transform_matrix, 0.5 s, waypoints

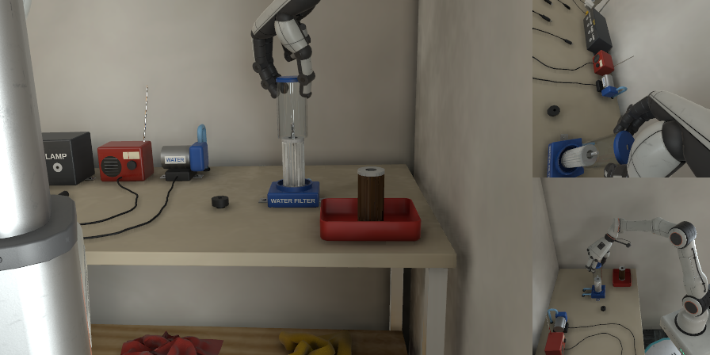R 399 -512 1029, 11 -26 -96, 93 37 1, 51, tips 21 31 176, 34 103 178, 9 103 178, -15 61 79, -31 59 72. Camera -600 -132 1131, 92 -30 -25, -32 -95 -4
matrix: -0.355 0.928 0.112 0.399 0.892 0.372 -0.256 -0.512 -0.280 0.009 -0.960 1.029; gripper: 0.051; thumb: 0.021 0.031 0.176; index: 0.034 0.103 0.178; middle: 0.009 0.103 0.178; ring: -0.015 0.061 0.079; little: -0.031 0.059 0.072

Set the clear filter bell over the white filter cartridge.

matrix: -0.354 0.928 0.114 0.399 0.892 0.372 -0.258 -0.512 -0.282 0.010 -0.959 0.952; gripper: 0.036; thumb: 0.023 0.055 0.171; index: 0.032 0.090 0.176; middle: 0.009 0.092 0.175
